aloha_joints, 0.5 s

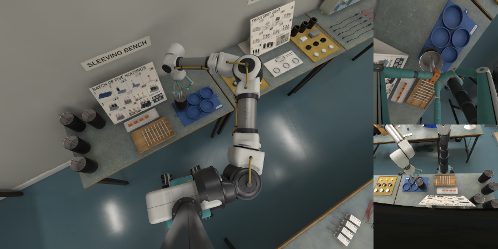R joints 107 24 -120 88 111 -75 -141, 609 -125 220, -12 -4 -99, -95 -27 13, 7, tips 0 -13 163, 4 8 164, -5 7 165. Torso joints 438. Base. Camera 37 -20 1157, 35 -9 -93, -24 -97 0
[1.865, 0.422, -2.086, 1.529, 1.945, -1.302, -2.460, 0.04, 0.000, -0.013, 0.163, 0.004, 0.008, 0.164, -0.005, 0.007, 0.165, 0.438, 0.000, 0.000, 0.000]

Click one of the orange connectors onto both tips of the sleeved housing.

[1.824, 0.394, -2.057, 1.429, 2.005, -1.366, -2.530, 0.00, 0.000, 0.004, 0.154, -0.009, -0.005, 0.152, 0.009, -0.005, 0.152, 0.438, 0.000, 0.000, 0.000]
